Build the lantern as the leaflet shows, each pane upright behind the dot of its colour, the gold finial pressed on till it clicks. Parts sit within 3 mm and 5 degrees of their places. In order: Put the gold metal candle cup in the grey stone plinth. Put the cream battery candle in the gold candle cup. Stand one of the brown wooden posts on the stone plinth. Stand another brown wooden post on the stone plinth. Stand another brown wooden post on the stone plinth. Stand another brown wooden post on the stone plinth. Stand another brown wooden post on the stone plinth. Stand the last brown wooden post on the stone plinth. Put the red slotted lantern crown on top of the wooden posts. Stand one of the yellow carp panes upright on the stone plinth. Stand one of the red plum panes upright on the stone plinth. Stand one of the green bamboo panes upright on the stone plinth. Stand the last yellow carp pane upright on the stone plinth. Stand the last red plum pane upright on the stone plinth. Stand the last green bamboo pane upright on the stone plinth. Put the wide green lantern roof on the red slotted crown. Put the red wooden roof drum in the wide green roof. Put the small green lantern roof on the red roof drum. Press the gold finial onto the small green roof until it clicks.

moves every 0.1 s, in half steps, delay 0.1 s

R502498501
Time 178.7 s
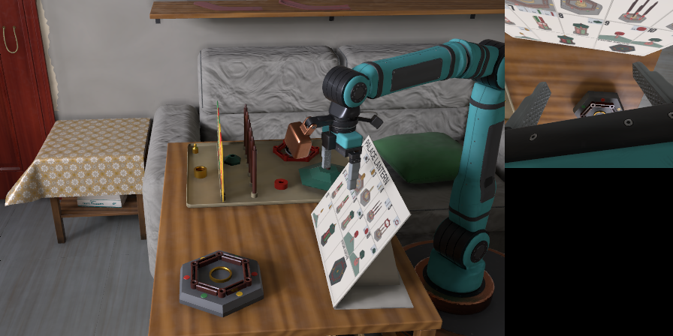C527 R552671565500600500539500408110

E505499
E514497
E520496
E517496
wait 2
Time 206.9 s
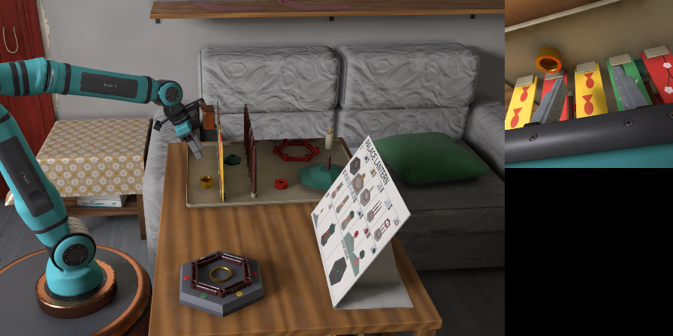C527 R457709683542590504491500600062

R519494445500500482500
R521528438500500478500
R521560442500500478500
R518574451502500480500
R511574469501500486500
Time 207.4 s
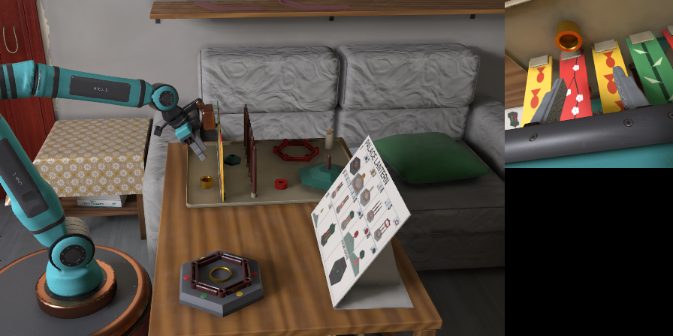C527 R462709671554584505491500600062

R504562482
R501544492
R498526498
R498512500
hold
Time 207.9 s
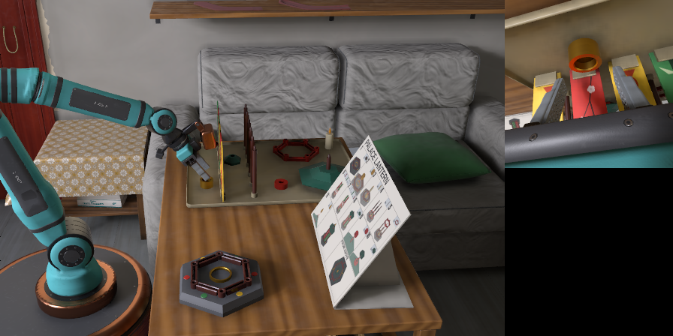C527 R464722666559581505491500600062

hold
hold
R498514500
R498530500
R498534500
R498526500
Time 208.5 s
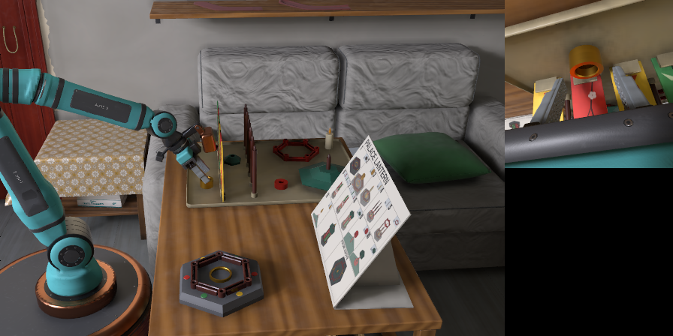C527 R464725666559581505491500600062

R498512500
hold
R498500500
R498500500500500500460
R498498500500500500460
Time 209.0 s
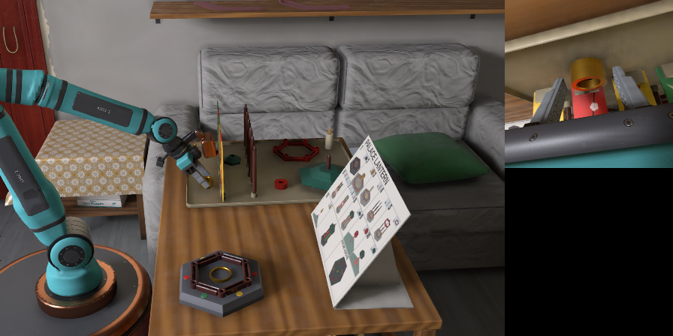C527 R464729666559581505491500600062

R498498500500500500460
R498498502500500500490
R498498502500500500490
R498498500500500500490
hold
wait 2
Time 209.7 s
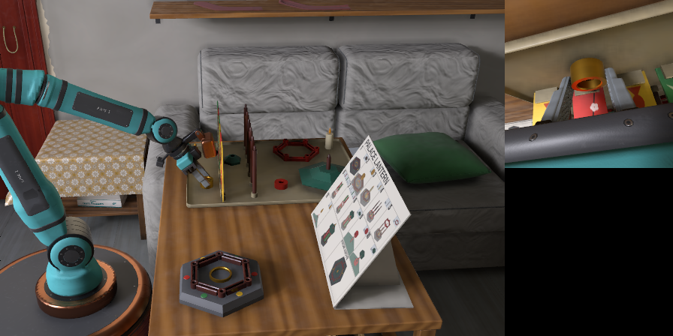C527 R464729666559581505491500600043

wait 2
R498480498
R497462490
R493454465
R489462437
R486474408
R486480392
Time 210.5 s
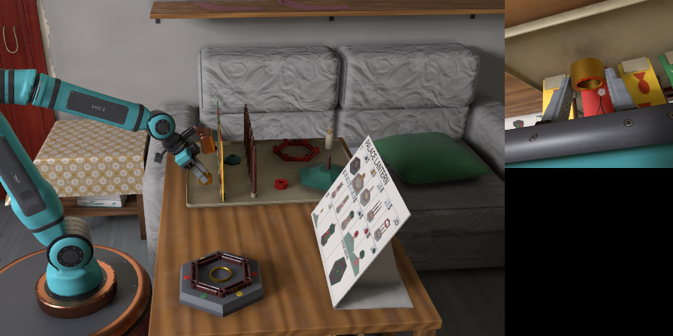C527 R463723660558581506491499600043

R484484386498502500500
R486486388
R488488390
R494490389
R496490387
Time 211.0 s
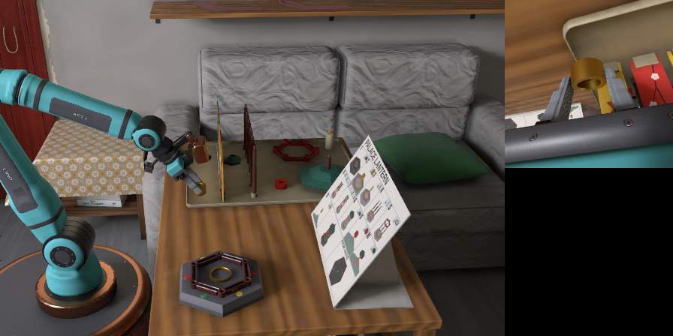C527 R460719635559581506491499600043

R500490384
R503490382
R509488376
R513488375
R517488373
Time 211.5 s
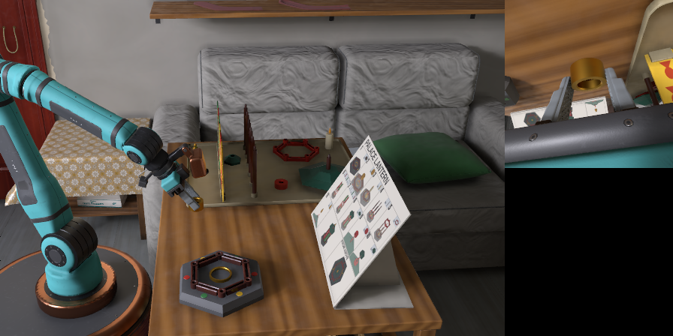C527 R460717608559581506491499600043

R523488376
R527488376
R531490378
R535488379
R538488381
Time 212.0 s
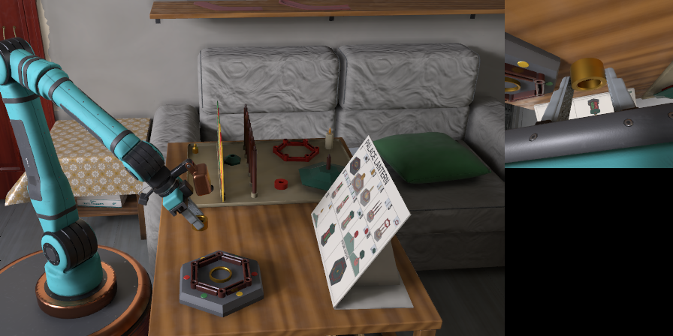C527 R466714580559581505491500600043

R542488381
R544492383
R544498389
R541508401
R533520425
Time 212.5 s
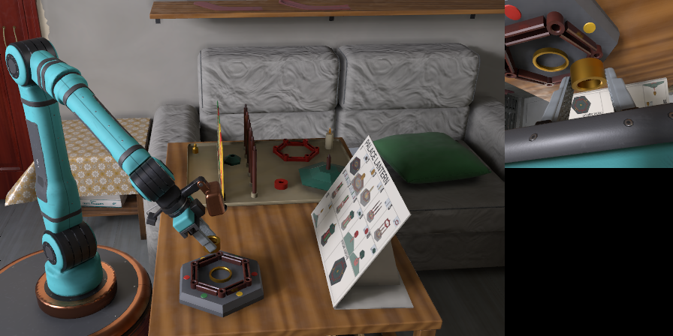C527 R476713552558581505491500600043

R520526450
R510522475
R503516492
hold
hold
